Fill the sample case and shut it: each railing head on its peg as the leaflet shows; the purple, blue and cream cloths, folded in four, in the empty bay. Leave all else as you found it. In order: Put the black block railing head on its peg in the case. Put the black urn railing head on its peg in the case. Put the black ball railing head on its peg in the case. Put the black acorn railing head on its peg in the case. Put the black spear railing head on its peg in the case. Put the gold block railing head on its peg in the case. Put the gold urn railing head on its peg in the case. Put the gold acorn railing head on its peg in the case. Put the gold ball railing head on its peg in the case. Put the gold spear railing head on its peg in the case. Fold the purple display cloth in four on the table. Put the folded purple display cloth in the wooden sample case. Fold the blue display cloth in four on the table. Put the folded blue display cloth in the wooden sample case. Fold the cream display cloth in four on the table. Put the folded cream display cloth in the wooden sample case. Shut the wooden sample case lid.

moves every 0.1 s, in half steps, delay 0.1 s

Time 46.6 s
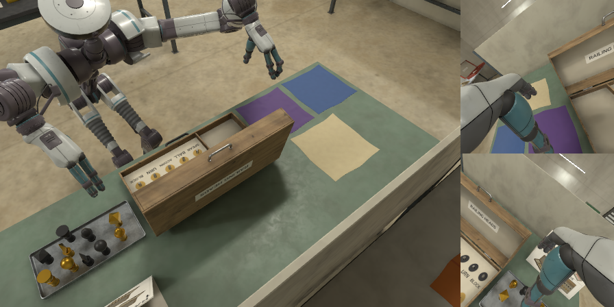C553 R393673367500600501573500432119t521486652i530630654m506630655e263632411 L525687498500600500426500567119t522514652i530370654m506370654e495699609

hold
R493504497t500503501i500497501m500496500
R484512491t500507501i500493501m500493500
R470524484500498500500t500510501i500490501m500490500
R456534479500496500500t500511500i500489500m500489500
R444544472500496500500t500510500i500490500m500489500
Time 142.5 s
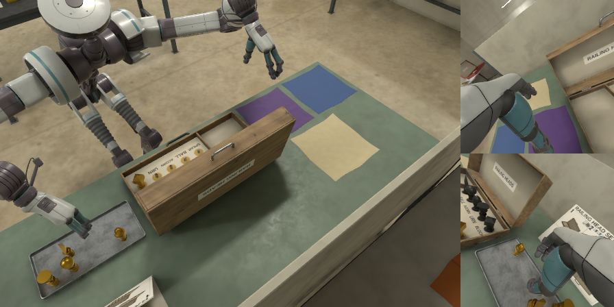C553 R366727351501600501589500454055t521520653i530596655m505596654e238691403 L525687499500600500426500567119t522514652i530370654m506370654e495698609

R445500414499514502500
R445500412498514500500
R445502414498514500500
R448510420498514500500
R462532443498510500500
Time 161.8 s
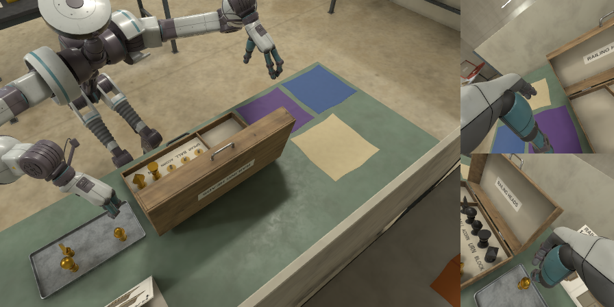C553 R397717364500600500590500456008t521542653i530570655m506571654e261678393 L525687499500600500426500567119t522514652i530370654m506370654e495699609

R500502498t500504500i500495500m500496500
Ri500496500m500496500
Rt500498500i500507500m500506500
R500504498t500493501i500513501m500510501
R499510494t500490501i500515501m500513501
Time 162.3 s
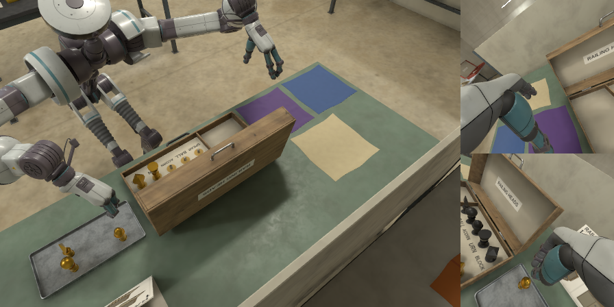C553 R397717363500600500590500456004t521545653i530568655m506569654e261678393 L525687499500600500426500567119t522514652i530370654m506370654e495699609

R498518490t500489500i500512500m500512500
R497522488500502500500t500489500i500511499m500512500
R497526486t500488500i500511500m500512500
R497526486t500489500i500510500m500510500
R497528486500502500500
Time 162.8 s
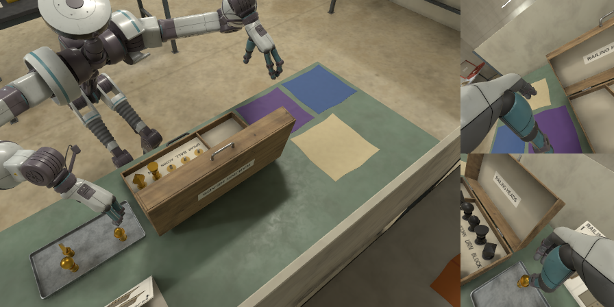C553 R396723360500600500589500455040t521528654i530588655m506589655e261679393 L525687499500600500426500567119t522514652i530370654m506370654e495699609

R497528486
R497528488
R498528492
R499530494
R499530496
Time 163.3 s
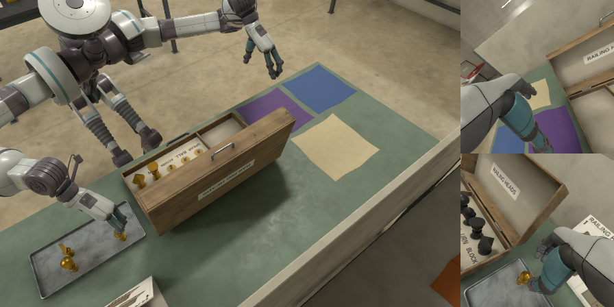C553 R395730357500600500589500454049t521523653i530593655m506593654e260681393 L525687498500600500426500567119t522514652i530370654m506370654e495699609

R500530498500502500500
R500530498
R500528500
R500528500
R500528500e498516499
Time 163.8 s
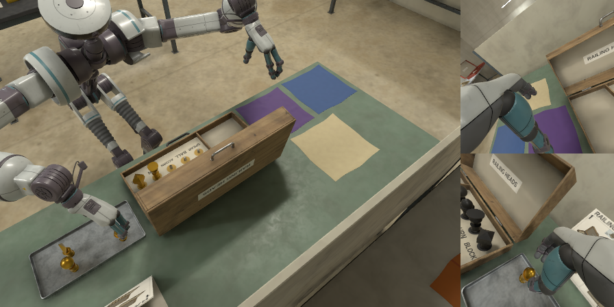C553 R395738357500600500588500453050t521523653i530593655m506593654e260682392 L525687498500600500426500567119t522514652i530370654m506370654e495699609

R500530500e500516498
R500534500
R500534500
R500534500
R500534500
